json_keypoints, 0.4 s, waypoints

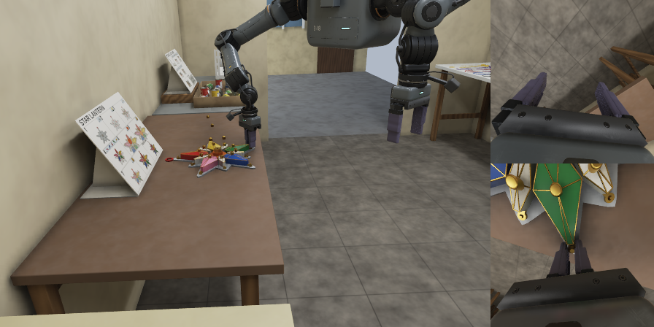R 295 -236 28, 0 0 -100, -2 -100 0, 15. L 300 450 244, 0 0 -100, 100 0 0, 94. Base. Camera 1136 923 545, -53 -75 -39, -81 58 -4
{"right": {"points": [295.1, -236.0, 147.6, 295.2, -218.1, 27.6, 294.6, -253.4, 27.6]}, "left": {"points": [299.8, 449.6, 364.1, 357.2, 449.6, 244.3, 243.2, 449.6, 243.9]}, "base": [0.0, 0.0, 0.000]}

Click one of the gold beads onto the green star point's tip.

{"right": {"points": [295.3, -235.8, 144.2, 295.4, -225.6, 24.2, 295.0, -245.9, 24.2]}, "left": {"points": [299.7, 450.0, 364.2, 357.1, 450.1, 244.4, 243.1, 450.1, 244.0]}, "base": [0.1, 0.2, 0.000]}
